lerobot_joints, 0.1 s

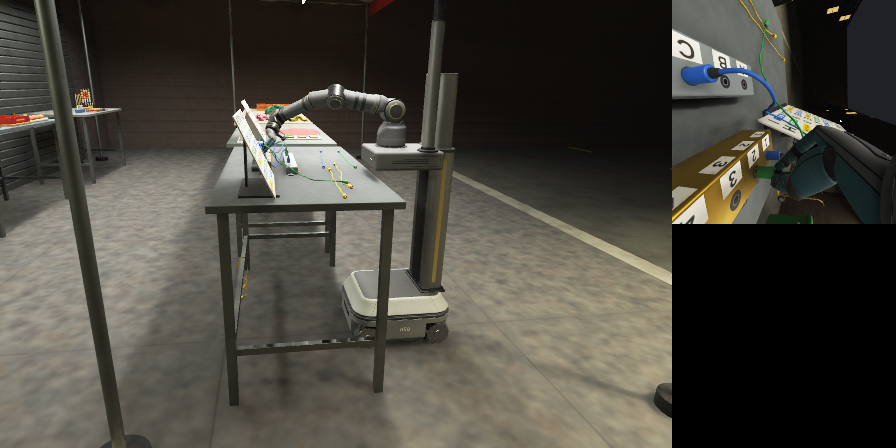R joints -1 73 -43 55 -80 -90 17, 637 -20 912, 56 27 -78, -24 96 16, 0, tips 9 32 103, 13 49 106, 5 37 57. Torso joints 576. Base. Camera 621 1943 1203, -15 -94 -31, -99 15 2
{"j1.pos": -1.3, "j2.pos": 72.9, "j3.pos": -43.1, "j4.pos": 54.6, "j5.pos": -79.8, "j6.pos": -89.7, "j7.pos": 17.4, "grip.pos": 0, "thumb_x.pos": 9.5, "thumb_y.pos": 31.9, "thumb_z.pos": 103.4, "index_x.pos": 13.2, "index_y.pos": 48.6, "index_z.pos": 106.2, "middle_x.pos": 5.3, "middle_y.pos": 36.8, "middle_z.pos": 56.6, "t1.pos": 575.9, "forward.pos": 0.0, "left.pos": 0.0, "turn_left.pos": 0.0}

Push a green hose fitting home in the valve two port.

{"j1.pos": -0.6, "j2.pos": 74.6, "j3.pos": -42.7, "j4.pos": 53.0, "j5.pos": -79.7, "j6.pos": -89.1, "j7.pos": 17.7, "grip.pos": 0, "thumb_x.pos": 13.6, "thumb_y.pos": 36.4, "thumb_z.pos": 102.6, "index_x.pos": 15.3, "index_y.pos": 38.9, "index_z.pos": 102.7, "middle_x.pos": 5.3, "middle_y.pos": 36.9, "middle_z.pos": 57.1, "t1.pos": 575.2, "forward.pos": 0.0, "left.pos": 0.0, "turn_left.pos": 0.0}
